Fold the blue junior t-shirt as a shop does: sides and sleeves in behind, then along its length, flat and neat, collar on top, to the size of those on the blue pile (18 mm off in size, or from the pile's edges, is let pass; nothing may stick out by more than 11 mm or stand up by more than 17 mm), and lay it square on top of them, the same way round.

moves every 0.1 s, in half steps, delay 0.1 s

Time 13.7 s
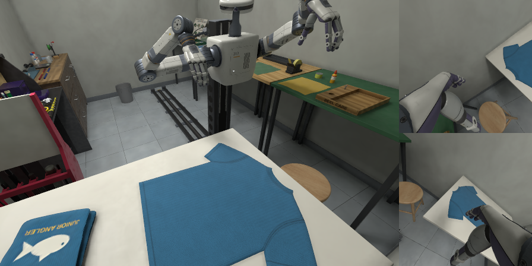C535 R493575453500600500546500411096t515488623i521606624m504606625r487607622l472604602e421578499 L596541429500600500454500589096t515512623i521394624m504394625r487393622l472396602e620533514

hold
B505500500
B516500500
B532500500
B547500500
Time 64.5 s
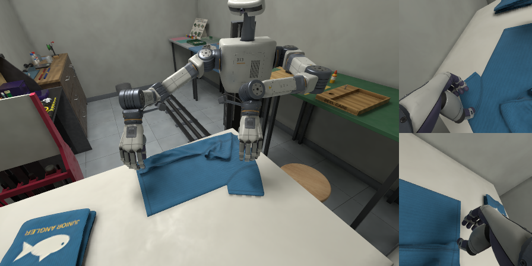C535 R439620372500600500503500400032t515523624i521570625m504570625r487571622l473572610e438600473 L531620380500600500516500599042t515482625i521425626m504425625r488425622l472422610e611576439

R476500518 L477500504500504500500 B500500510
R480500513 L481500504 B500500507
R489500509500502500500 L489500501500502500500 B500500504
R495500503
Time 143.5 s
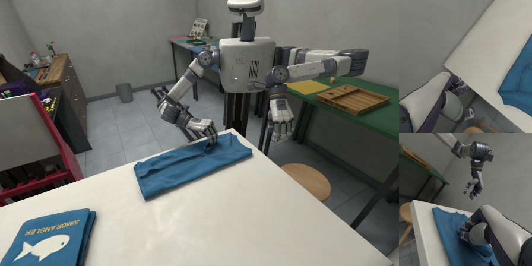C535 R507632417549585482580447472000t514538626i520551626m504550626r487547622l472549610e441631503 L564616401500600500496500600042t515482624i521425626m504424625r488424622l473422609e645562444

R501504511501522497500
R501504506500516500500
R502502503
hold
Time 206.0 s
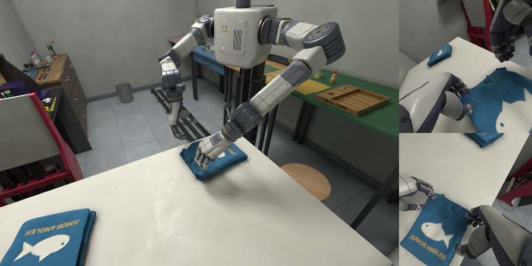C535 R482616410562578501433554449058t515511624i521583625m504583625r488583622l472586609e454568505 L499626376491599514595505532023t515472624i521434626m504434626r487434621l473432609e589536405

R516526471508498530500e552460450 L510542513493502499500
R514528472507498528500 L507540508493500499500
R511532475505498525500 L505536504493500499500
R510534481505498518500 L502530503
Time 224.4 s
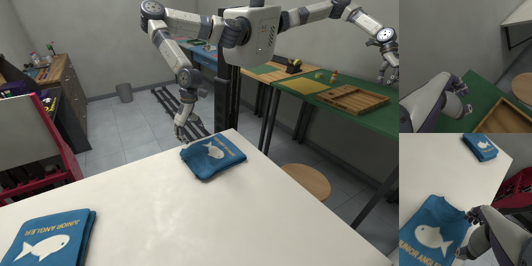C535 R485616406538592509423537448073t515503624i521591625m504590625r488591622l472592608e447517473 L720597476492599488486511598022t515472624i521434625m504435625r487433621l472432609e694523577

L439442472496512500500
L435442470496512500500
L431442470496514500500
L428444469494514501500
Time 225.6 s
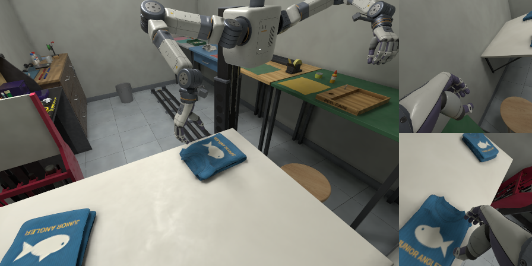C535 R485616406538592509423537448073t515503624i521591625m504590625r488591622l472591608e447517473 L678565458487597480513522597022t515472624i521434625m504435625r487433621l472432609e689505571

R508502498499504503500 L406450463494516501500
R517504493499508507500 L406452463493516499500
R527506492501510511500 L406452463493516499500
R530508488500512512500 L405452461494516501500
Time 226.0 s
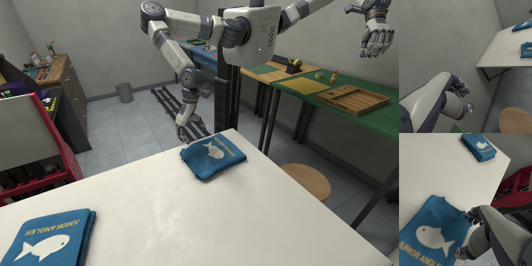C535 R487617405536593508421535451073t515503624i521591625m504590625r488591622l472591608e447518471 L660556452486596477523525594022t515472624i521434625m504435625r487433621l472432609e687499565

R533512489499514514500 L405456461494516501500e471458452
R534514488499514514500 L403456462494516501500e460448449
R534520488500516516500 L404458464493516499500e453444448
R534524488500516516500 L406458463494514501500e454452450
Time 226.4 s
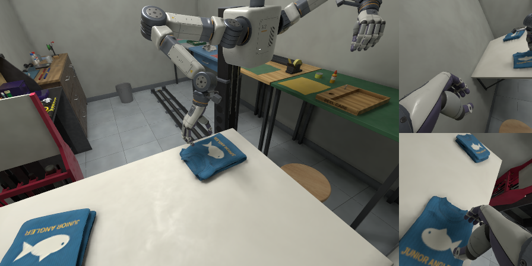C535 R493619403528596505414528458073t515503624i521591625m504590625r488591622l472591608e449522461 L642547444483595475532529590022t515472624i521434625m504435625r487433621l472432609e681491556

R534528488498518517500 L406460463492514502500e457460451
R533532489499518519500 L406462463494514501500e461470451
R529536491499518519500 L409464464494516501500e458474450
R525538491501518518500 L409462464494516501500
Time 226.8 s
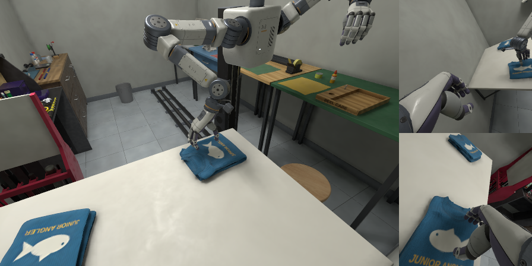C535 R498624400517598502407517468073t515503624i521591625m504590625r488591622l472591608e454528448 L624540437480594473540533585022t515472624i521434625m504435625r487433621l472432609e672482546

R519538494500516516500 L412466465494514501500
R514538497500516516500 L411466467494514501500
R511536499499514514500 L414470470494514501500
R506534499499514514500 L419470470494514501500e460488456
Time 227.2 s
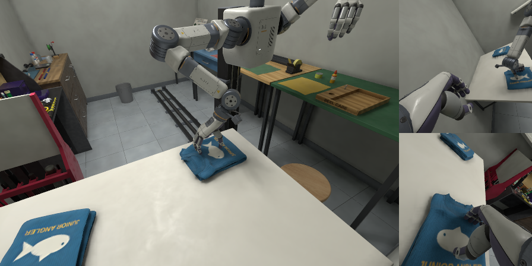C535 R502632399506600500402506479073t515503624i521591625m504590625r488591622l472591608e463537435 L605532430477593472549536579022t515472624i521434625m504435625r487433621l472432609e663479535

R504528500500512512500 L422472470494512501500e458490457
R503524498500508509500 L422472470494512501500e461494458
R498516492500502504500 L424474471494512501500e465500458
R491508484501494502500 L430476473496510500500e466502459
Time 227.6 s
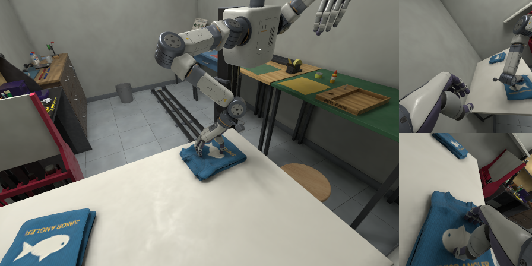C535 R502636399499600500401499485073t515503624i521591625m504591625r488591622l472591608e467541431 L592528425474592470555539574022t515472624i521434625m504435625r487433621l472432609e657477528

R486506476500488500500 L433478473496510500500
R483506470500484500500t501501501m501501501 L433480473496510500500
R483506466499482498500i499500501 L437482473496510500500
R483506466499484498500t501502501m501502501 L446484477496508500500
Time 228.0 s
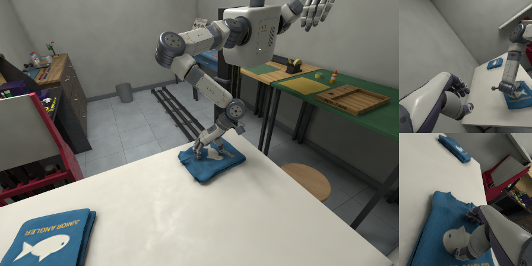C535 R500637395498600500402498478074t514501624i521591625m504590625r488591622l472591608e467541431 L580523421472591470560541569022t515472624i521434625m504435625r487433621l472432609e651478521

R486506476499488498500 L463488484
Ri500501500m501500501r500496500l500498501
Rt501510501i500497500m500497500r500494500l500496501
Rt501518500i500492500m500495500
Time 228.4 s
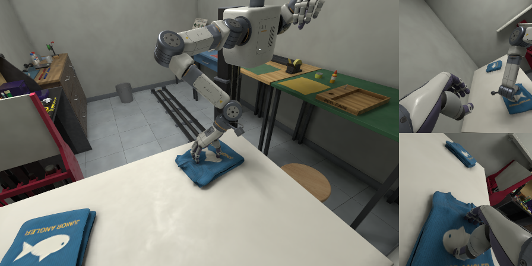C535 R498637391499600499404498472073t514501625i520590626m504589625r488590622l472591609e466540432 L574521418471591469561542567022t515472624i521434625m504435625r487433621l472432609e646478517

Rt502522499i500490500m500494499
Rm501494500r500497500l500498500
Rt501510498i500492499m501492500r500493500l500493500
Rt500504499i500493499m500491500r500490500l500490500 L500502496
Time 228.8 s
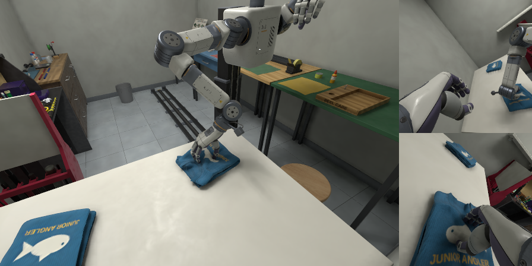C535 R498637391499600499404499472049t516520624i520583626m504584624r488585622l472586610e466540432 L574521418471591469561542567022t515472624i521434625m504435625r487433621l472432609e646478517

Rt500501499m500492500r500490500l500491500
Rt500499500i500496500m500494500r500492500l500493500
Rr500494500
Rt500499501m500497501l500497500
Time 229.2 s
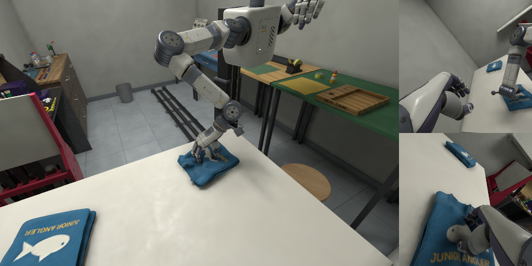C535 R498637391499600499404498472042t515520623i520577625m504577624r488574622l472575610e466540432 L574521418471591469561542567022t515472624i521434625m504435625r487433621l472432609e646478517

Rt500499501m500497501 L499502498
Rr500498500l500498500
Rm500497500r500498500
R503506501t500497500i500502500m500501500r500502500l500502500
R503504501t499489500i501508500m500508500r500512501l500510501
R503502501t499484500i501514500m500515500r500516501l500519499
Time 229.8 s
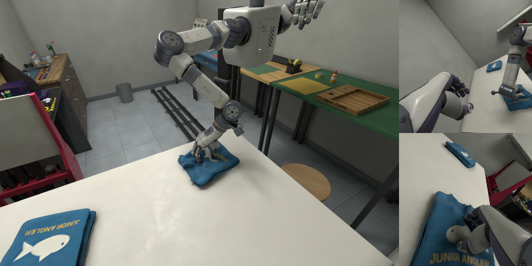C535 R498636391498600499404498472043t516519624i521577625m504576625r488572622l472573610e466540432 L574522418471591469561542567022t515472624i521434625m504435625r487433621l472432609e646478517

R502502499t500484500i500514500m500515500r500516500l501515499 L499500498
R499500498t500487499i500512499m500513500r500516498
Rt500491499i500508499m500509500r500512498l500505498
Rt500493499m500506500r500504499
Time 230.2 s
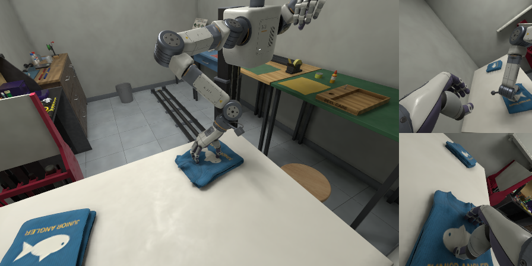C535 R498636391499600499404499472075t515502624i521592625m504592625r488592622l473590609e466540432 L574522418471591469561542567022t515472624i521434625m504435625r487433621l472432609e646478517

R500500500r500499500
Rt501498500r500497501l500501500
Rt501500501i500499501m501502501r500497501l500499501
R500498500t500510501i500494501m500498500r500494500l500496502
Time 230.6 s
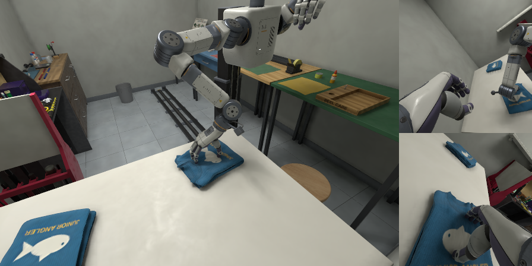C535 R498636391499600499404499472083t515498624i521596625m504595625r488593621l472594607e466539432 L574522418471591469561542567022t515472624i521434625m504435625r487433621l472432609e646478517

R500496500t500519501i500489501m500495500
R500494500t501529499i500484501m500492500
R500490500t502532496i499482500m500489500r500497500l500498500
R500482500t501518497i500487499m500489500r500493500l500494500
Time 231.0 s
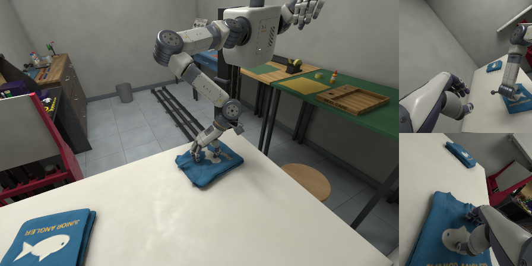C535 R498635391499600499404499472052t516519625i521583626m504590625r488588621l472589609e465539432 L574522418471591469561542567022t515472624i521434625m504435625r487433621l472432609e646478517

R500472500i500490498m500488499r500486500l500487500
R500462500t499498501i500494499m500490500r500485500l500486499
R500456500t499484502i500505500m500497500r500495500l500498499
R500452500t499472502i500519501m500512501r500514500l500515499
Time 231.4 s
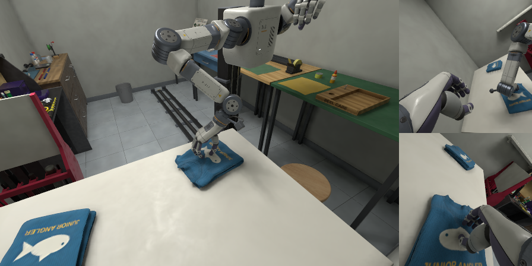C535 R498630391499600499404499472027t516531623i521570625m504576625r488574621l473575609e464537434 L574522418471591469561542567022t515472624i521434625m504435625r487433621l472432609e646478517

R500452500t499473502i500521501m500516501r500519500l500519498
R500456500t500482500m500513500
R500462500t500493500
R499476498
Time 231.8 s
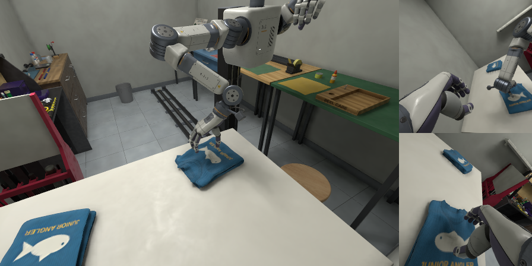C535 R498621391499600499404499472073t515503625i521591626m504591625r488591621l473591609e461535437 L574522418471591469561542567022t515472624i521434625m504435625r487433621l472432609e646478517

R500488500
hold
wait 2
Rt502501500i500502499
Rt526516500i501510498m500508501r500503500
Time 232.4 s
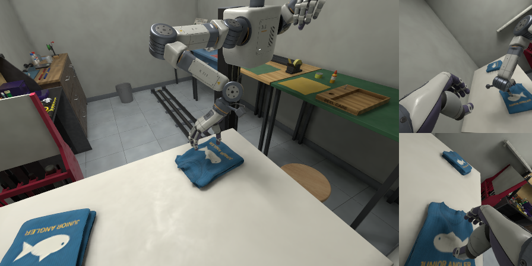C535 R498618391499600499404499472075t515502625i521591626m504592625r488592621l473590609e460534439 L574522418471591469561542567022t515472624i521434625m504435625r487433621l472432609e646478517

Rt551541490i503531489m500520500r499515499l497507497
Rt554566472i505541481m500545490r497534491l494515493
Rt527578456i504534480m500550479r496542483l490526484
Rt492567457i503520485m501534482r496531484l489527479
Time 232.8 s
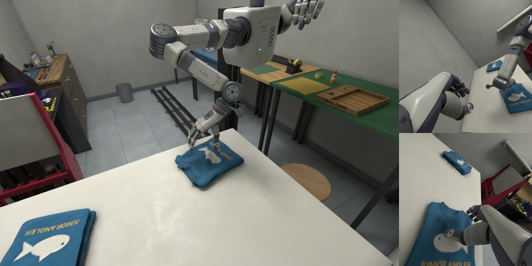C535 R498619391499600499404499472065t564536617i523619617m504614625r487608620l471595607e460534438 L574522418471591469561542567022t515472624i521434625m504435625r487433621l472432609e646478517

Rt481541473l493518485
Rt487516489i501507493m500507493r499509492l496509491
Rt493504498i501505494r499507493
Rt496502500l499502497
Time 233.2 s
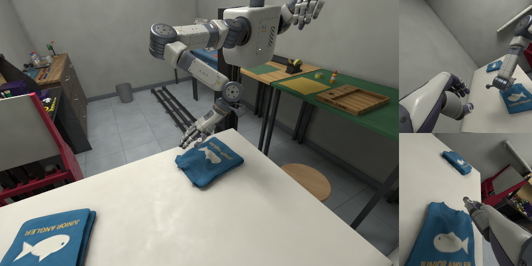C535 R498619391499600499404499472027t559602575i526640601m505648606r483640603l461620589e460534438 L574522418471591469561542567022t515472624i521434625m504435625r487433621l472432609e646478517

Rm500502498r500503496l499502497
Rr500502497
Rr500502498
Rt501500500r500501498
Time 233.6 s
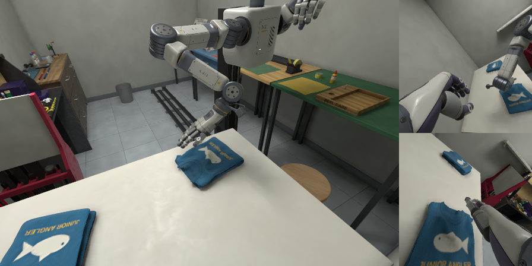C535 R498619391499600499404499472029t556604574i527644597m504653602r483644599l460620588e460534438 L574522418471591469561542567022t515472624i521434625m504435625r487433621l472432609e646478517

Rr500502497
hold
Rr500500499 L500502500
Rt499500500e497512502 L500506500
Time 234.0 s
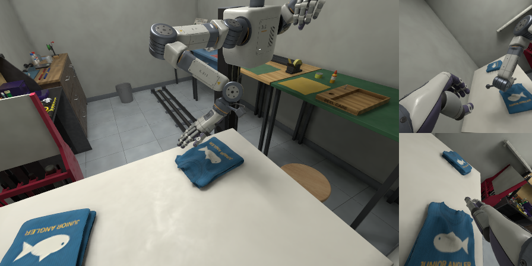C535 R498619391499600499404499472030t557604574i527644596m504653602r483645597l460620588e460534438 L574522418471591469561542567022t515472624i521434625m504435625r487433621l472432609e646478517

Rr500500501e496514505 L500512500e502514499
Re497516506 L500516500e502520499
R500498500e497514506 L500520500e500522500
Rr500500499e495518507 L502522499e500522500
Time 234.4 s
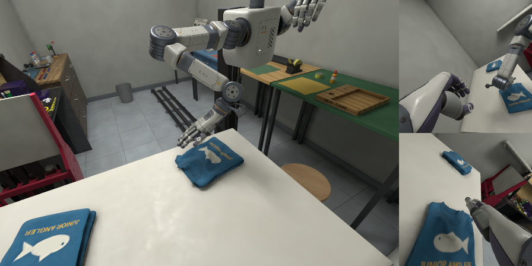C535 R498619391499600499404499472030t555604574i527644596m504653602r482646597l460621588e460536439 L573524418471591469561542567022t515472624i521434625m504435625r487433621l472432609e646480517

Rr500499500e493522508 L500526500e500526500
Re494526510 L500530500e500530500
Rr500499500e492530511 L500532500e500534500
Rr500499500e492534511 L500536500e500538500
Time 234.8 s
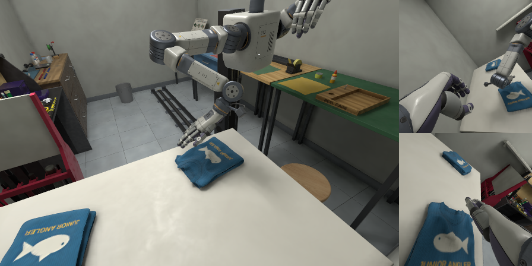C535 R498618391499600499404499472030t556604574i527644596m504653602r483642601l460621588e459540441 L574528418471591469561542567022t515472624i521434625m504435625r487433621l472432609e646485516

Rr499503496e492536511 L500540500e500540500
Re492538511 L500542500e500544500
Re492542511 L500544500e498544501
Rr500504495e494544510 L500546500e500548500
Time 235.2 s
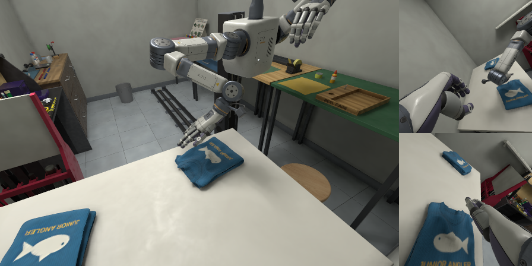C535 R498618391499600499404499472030t556604574i527644596m504653602r483641603l460621588e457546443 L574536418471591469561542567022t515472624i521434625m504435625r487433621l472432609e647492516

Re494546510 L500550500e500548500
Re495546507 L500550500e499548498
Re495546507 L500552500e499548498
R500500500e497548506 L500552500e499550498
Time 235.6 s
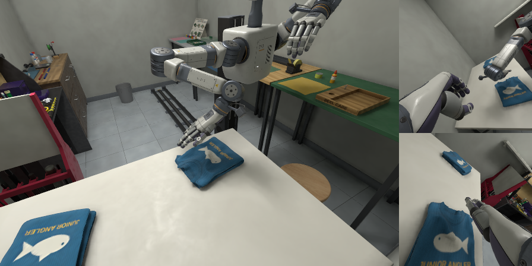C535 R498618391499600499404499472030t556604574i527644596m504653602r483642602l460621588e456555445 L574545418471591469561542567022t515472624i521434625m504435625r487433621l472432609e646501516

Re497550504 L500554500e501552497
Re497550504 L500554500e502550499
Re499546503 L500554500e502550499
Re499538503 L500552500e500550500
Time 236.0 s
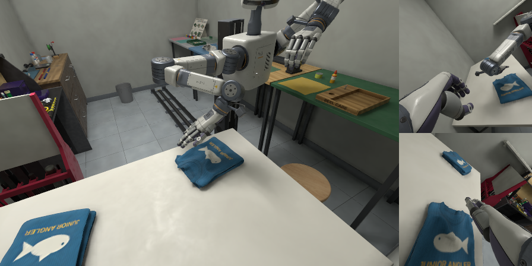C535 R498618391499600499404499472030t556604574i527644596m504653602r483642602l460621588e455564446 L574555418471591469561542567022t515472624i521434625m504435625r487433621l472432609e647511516

Re501526502 L500550500e500550500
Re502514503 L500550500e500550500
Re503508505 L500548500e500548500
Re505508504 L500546500e500546500
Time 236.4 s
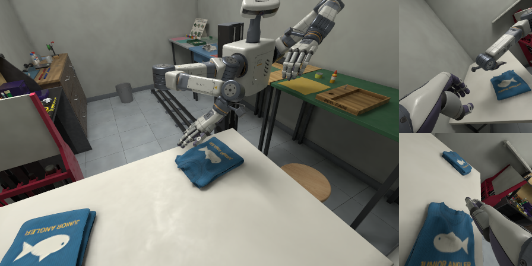C535 R498618391499600499404499472030t556604574i527644596m504653602r483642602l460621588e455569447 L574565418471591469561542567022t515472624i521434625m504435625r487433621l472432609e647520516

Re505510504 L500542500e498544501
Re505512504 L500540500e498546501
R500502500e505516504 L500538500e498546501
Re505518504 L500536500e498544501
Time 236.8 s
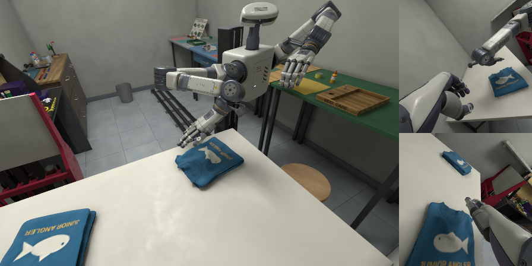C535 R498618391499600499404499472030t556604574i527644596m504653602r483642602l460621587e456571448 L574573418471591469561542567022t515472624i521434625m504435625r487433621l472432609e647529516

Re503514505 L500532500e498536501
Rl500502497e503508505 L500528500e498530501
Re503504505 L500524500e500524500
Re503504505 L500522500e500522500
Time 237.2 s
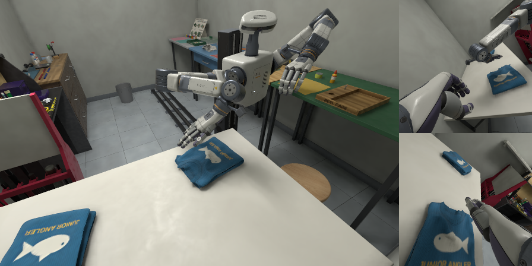C535 R498618391499600499404499472030t556604574i527644596m504653602r483642602l460621587e457574448 L574579418471591469561542567022t515472624i521434625m504435625r487433621l472432609e646536517

R500502500 L500518500e500518500
L500514500e500514500
L500510500
hold
